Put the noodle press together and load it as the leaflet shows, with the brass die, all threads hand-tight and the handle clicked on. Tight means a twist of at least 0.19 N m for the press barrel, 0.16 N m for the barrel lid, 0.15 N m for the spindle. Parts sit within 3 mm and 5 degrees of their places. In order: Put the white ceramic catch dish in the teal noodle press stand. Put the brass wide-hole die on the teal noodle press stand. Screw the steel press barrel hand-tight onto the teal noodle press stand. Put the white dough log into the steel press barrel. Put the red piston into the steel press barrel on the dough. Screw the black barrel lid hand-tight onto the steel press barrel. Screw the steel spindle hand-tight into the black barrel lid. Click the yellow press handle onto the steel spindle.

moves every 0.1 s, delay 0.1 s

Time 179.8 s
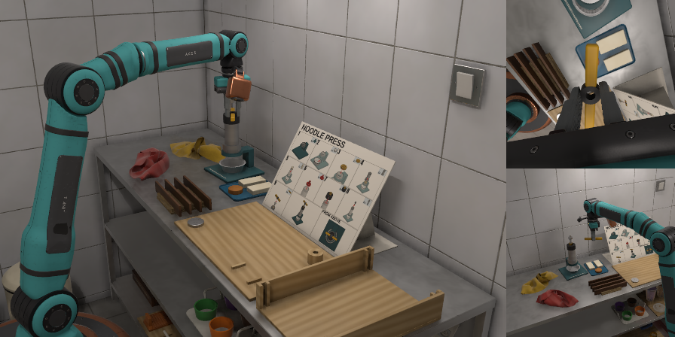C521 R484619692500600499592500539024

R495463563501469500500
R495474564501472500500
R494484562501476500500
R495495551501482500500
R496501535501488501500
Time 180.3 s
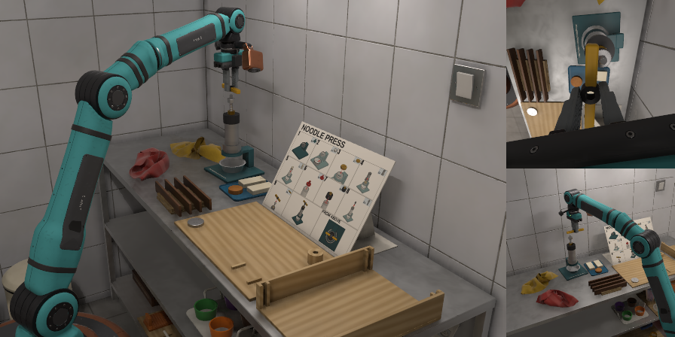C521 R481608721500600499568500574024

R499502517
R499500506
hold
hold
hold
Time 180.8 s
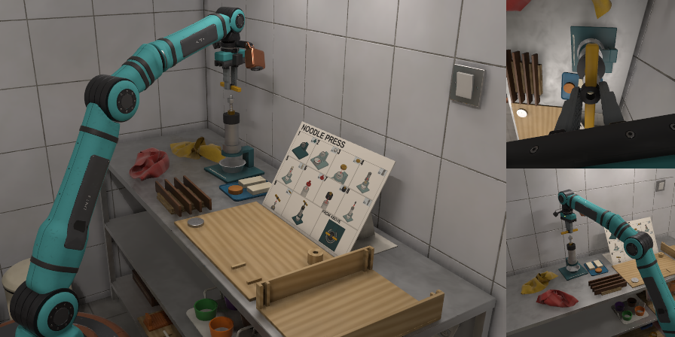C521 R481609725500600500564500577024

R500505499500499499500
R500512499
R500515499
R500513499500500500500
R499512498
R499511499
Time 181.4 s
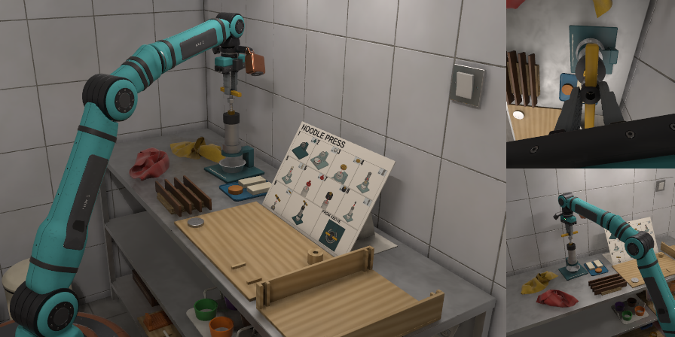C521 R481615725500600500563500577024

R499509500
hold
hold
hold
hold
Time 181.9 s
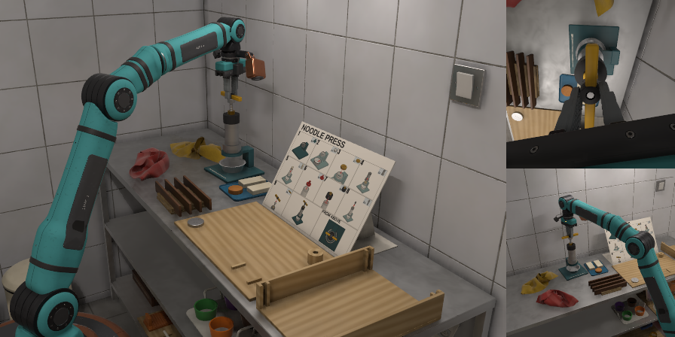C521 R481618725500600500563500577024

R499502500
R499504500
R499505500
R499504500
R499501500
R498498500
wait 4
R499499500500500500526
hold
hold
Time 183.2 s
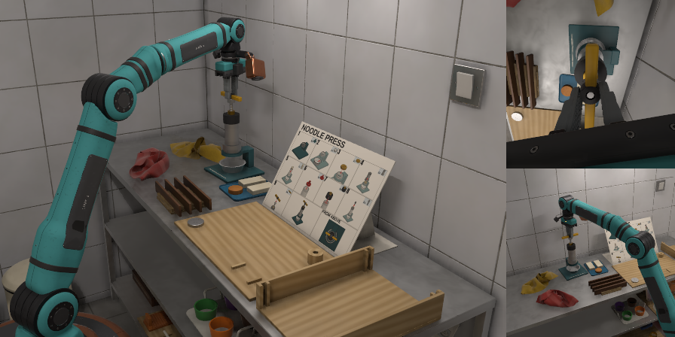C521 R481618726500600500563500577043

hold
R499497498
R499489498
R498478498
R495466493
